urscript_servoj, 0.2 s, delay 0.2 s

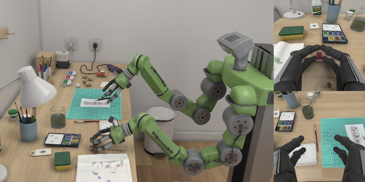R joints -10 23 88 32 37 -125 140, 669 -124 151, 67 0 -74, 0 -100 0, 78, tips 18 -47 147, 18 47 147, -18 47 147, -18 -47 146. L joints -4 5 52 80 152 86 -113, 716 170 34, 90 0 -44, 0 -100 0, 0, tips 18 9 144, 18 -5 144, -18 -15 146, -18 16 147. Torso joints 345. Camera 630 1473 811, -7 -93 -37, -100 5 5
servoj([-0.1749, 0.3990, 1.5327, 0.5528, 0.6458, -2.1826, 2.4420]) # right
rq_move(97) # right
set_thumb([0.018, -0.047, 0.147]) # right
set_index([0.018, 0.047, 0.147]) # right
set_middle([-0.018, 0.047, 0.147]) # right
set_ring([-0.018, -0.047, 0.146]) # right
servoj([-0.0655, 0.0789, 0.9094, 1.3916, 2.6449, 1.5063, -1.9645]) # left
rq_move(255) # left
set_thumb([0.018, 0.009, 0.144]) # left
set_index([0.018, -0.005, 0.144]) # left
set_middle([-0.018, -0.015, 0.146]) # left
set_ring([-0.018, 0.016, 0.147]) # left
set_torso([0.345])

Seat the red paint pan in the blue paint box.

servoj([-0.1750, 0.3908, 1.5343, 0.5579, 0.6438, -2.1798, 2.4405]) # right
rq_move(96) # right
set_ring([-0.018, -0.048, 0.146]) # right
servoj([-0.0696, 0.5695, 0.8130, 0.9876, 2.5207, 1.8655, -2.1310]) # left
set_thumb([0.018, 0.007, 0.144]) # left
set_index([0.018, -0.004, 0.143]) # left
set_middle([-0.018, -0.004, 0.142]) # left
set_ring([-0.018, 0.004, 0.143]) # left
set_torso([0.347])
